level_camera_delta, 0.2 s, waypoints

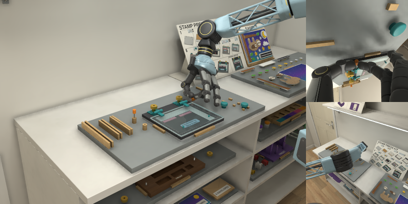R 178 538 1182, -23 83 -51, 62 -27 -73, 4, tips 0 -16 158, 30 95 176, 0 12 160, -30 96 176. Base. Camera 1439, 1 43 90, 100 -3 0

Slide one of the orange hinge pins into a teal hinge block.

R495499495501500500496t500505496i500500500m500491495r500500500 B500500500
